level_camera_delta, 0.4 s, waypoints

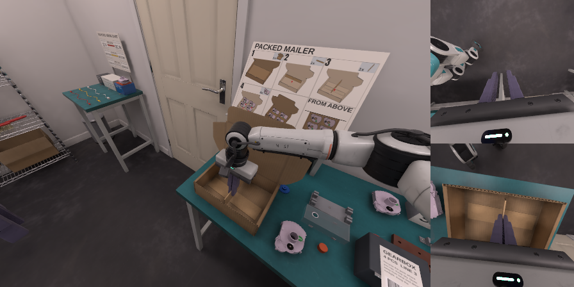R 65 505 332, 0 100 0, -79 0 61, 2. L -399 322 128, 0 100 0, -81 0 58, 25. Base. Head 0 39. Camera 562, 0 64 77, 100 0 0

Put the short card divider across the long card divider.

R500509501500500500498 B500500500
